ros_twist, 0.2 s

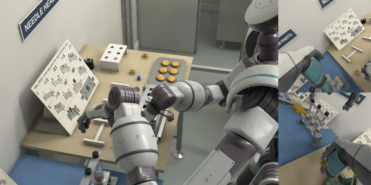R 495 80 59, 2 0 -100, 81 59 2, 20, tips 21 36 153, 34 77 155, 9 76 154. L 577 254 264, 0 1 -100, -100 7 0, 119, tips 22 14 152, 30 -130 153, 6 -130 155. Base. Camera 41 1201 1349, 28 -72 -64, -94 -35 -3

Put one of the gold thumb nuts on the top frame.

right_twist: {linear: {x: 0.063, y: -0.116, z: 0.147}, angular: {x: 0.00, y: 0.00, z: 0.00}}
right_gripper: {position: 0.005}
right_thumb: {thumb_x: 0.000, thumb_y: 0.000, thumb_z: 0.000}
right_index: {index_x: 0.000, index_y: 0.000, index_z: 0.000}
right_middle: {middle_x: 0.000, middle_y: 0.000, middle_z: 0.000}
left_twist: {linear: {x: 0.000, y: 0.000, z: 0.000}, angular: {x: 0.00, y: 0.00, z: 0.00}}
left_gripper: {position: 0.119}
left_thumb: {thumb_x: 0.000, thumb_y: 0.000, thumb_z: 0.000}
left_index: {index_x: 0.000, index_y: 0.000, index_z: 0.000}
left_middle: {middle_x: 0.000, middle_y: 0.000, middle_z: 0.000}
cmd_vel: {linear: {x: 0.000, y: 0.000}, angular: {z: 0.00}}
